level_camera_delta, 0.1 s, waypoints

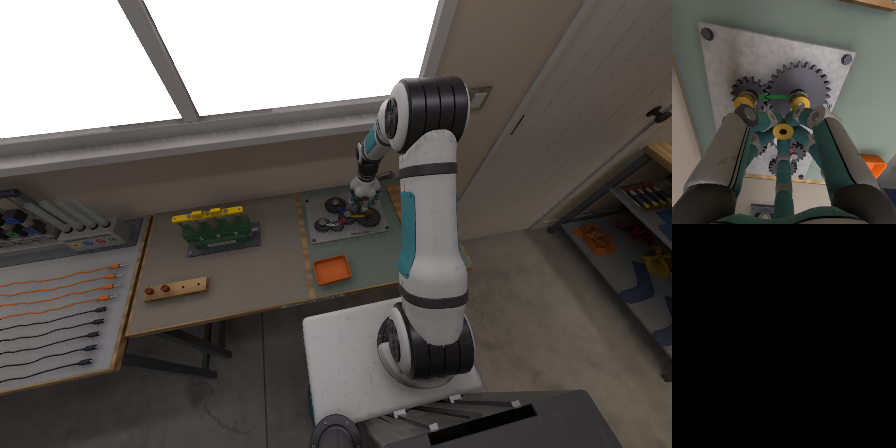R 104 776 615, 0 100 0, -55 1 -83, 20, tips 0 -18 146, 16 -5 146, 10 14 146, -11 15 147, -18 -6 146. Base. Head -12 56. Camera 854, 0 83 56, 100 0 0

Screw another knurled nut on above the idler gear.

R450506486500447500486t500512493i484505490m490486490r511484489l518506490 B500499500 E495500
